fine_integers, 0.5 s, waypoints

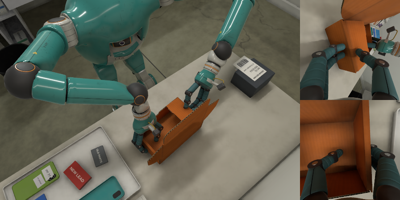R 574 -152 22, 36 -6 -93, 9 -99 10, 41, tips 0 -26 144, 12 33 147, -12 33 146. L 554 43 72, 31 -80 -52, -22 -59 78, 25, tips 0 22 146, 12 -19 147, -12 -20 146. Base. Camera 820 -270 794, -45 24 -86, 55 84 -5
57382,-15216,2151,30019,1612,5519,4109,0,-2555,14374,1152,3256,14693,-1151,3271,14646,55361,4338,7205,21496,-663,4703,2469,0,2222,14586,1151,-1932,14684,-1151,-1982,14620,0,0,0

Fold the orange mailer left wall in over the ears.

57371,-15302,1415,29942,1637,5383,4356,0,-3073,14508,1151,3092,14641,-1151,3014,14673,55256,3666,6066,24384,19,4972,2383,0,2145,14561,1151,-1896,14644,-1151,-1990,14615,-1,-12,-5
